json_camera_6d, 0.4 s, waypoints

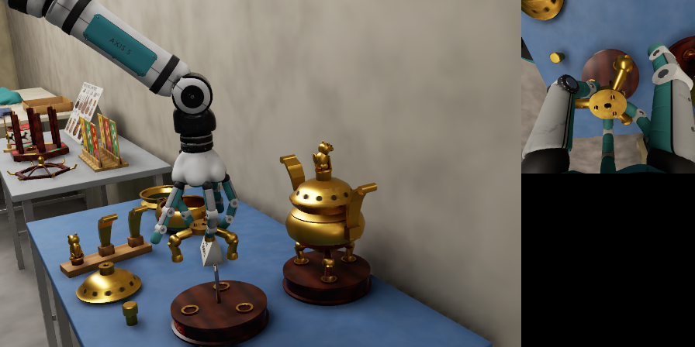R -108 98 1091, 6 96 28, 85 10 -52, 51, tips 0 -33 146, 89 -29 145, 20 27 147, -20 28 146, -100 -33 140. Base. Camera 587, -6 -96 -28
{"arm": {"position": [-0.108, 0.098, 1.091], "rotation": [0.532, -0.268, 0.804, 0.845, 0.105, -0.524], "gripper": 0.051, "thumb": [0.000, -0.033, 0.146], "index": [0.089, -0.029, 0.145], "middle": [0.020, 0.027, 0.147], "ring": [-0.020, 0.028, 0.146], "little": [-0.100, -0.033, 0.140]}, "base": [0.000, 0.000, 0.000]}

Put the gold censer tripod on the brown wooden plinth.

{"arm": {"position": [-0.086, 0.151, 1.082], "rotation": [0.517, -0.272, 0.812, 0.854, 0.093, -0.512], "gripper": 0.037, "thumb": [0.000, -0.005, 0.132], "index": [0.089, -0.029, 0.145], "middle": [0.003, 0.007, 0.134], "ring": [-0.004, 0.008, 0.134], "little": [-0.099, -0.032, 0.141]}, "base": [0.000, 0.000, 0.000]}
